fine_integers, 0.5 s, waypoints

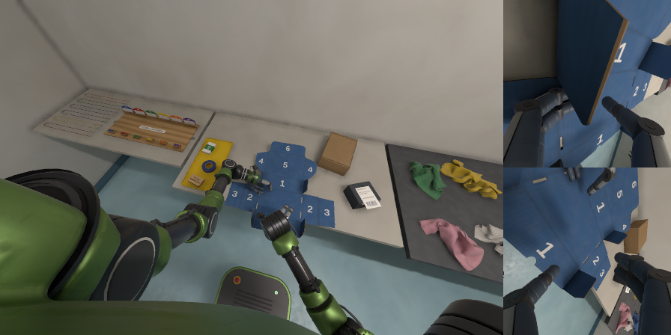R 402 -44 923, 69 -25 -68, 62 -27 73, 79, tips 0 -49 146, 12 48 146, -12 48 147. L 566 67 829, 2 -61 -79, 2 -79 61, 36, tips 0 30 145, 12 -23 145, -12 -22 145. Base. Head 15 55. Camera 100 18 1698, 55 15 -82, 26 -97 0
40205,-4389,92333,19993,13389,6198,7930,0,-4883,14567,1152,4753,14639,-1151,4760,14695,56595,6674,82924,24803,349,158,3593,0,3031,14524,1152,-2300,14487,-1152,-2245,14528,0,0,0,2610,9590

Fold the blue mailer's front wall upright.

36584,1726,83781,16978,14699,8148,7983,0,-4911,14560,1152,4787,14638,-1151,4793,14694,56466,6857,82383,24788,371,131,6297,0,3037,14547,1151,-4550,14844,-1151,-5397,14782,13,11,-1,2637,9602
